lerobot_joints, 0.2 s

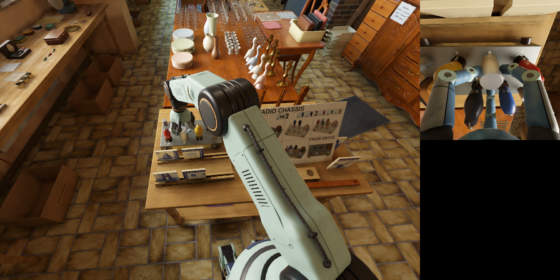R joints -23 55 61 -2 57 -33, 587 258 117, 1 2 -100, 56 83 2, 37, tips 0 -25 145, 24 14 146, -23 15 146. Torso joints 288. Base. Camera 43 199 770, 58 -8 -81, -14 -99 0
{"j1.pos": -22.7, "j2.pos": 54.7, "j3.pos": 61.2, "j4.pos": -1.9, "j5.pos": 56.8, "j6.pos": -32.5, "grip.pos": 26, "thumb_x.pos": 0.0, "thumb_y.pos": -24.7, "thumb_z.pos": 145.0, "index_x.pos": 23.5, "index_y.pos": 13.9, "index_z.pos": 146.2, "middle_x.pos": -22.8, "middle_y.pos": 14.9, "middle_z.pos": 145.9, "t1.pos": 287.9, "forward.pos": 0.0, "left.pos": 0.0, "turn_left.pos": 0.0}

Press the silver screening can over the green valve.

{"j1.pos": -22.6, "j2.pos": 55.8, "j3.pos": 60.5, "j4.pos": -1.9, "j5.pos": 56.4, "j6.pos": -32.5, "grip.pos": 16, "thumb_x.pos": 0.0, "thumb_y.pos": -11.7, "thumb_z.pos": 139.9, "index_x.pos": -0.2, "index_y.pos": 3.7, "index_z.pos": 135.3, "middle_x.pos": -0.7, "middle_y.pos": 4.1, "middle_z.pos": 135.9, "t1.pos": 287.5, "forward.pos": 0.1, "left.pos": 0.0, "turn_left.pos": 0.0}
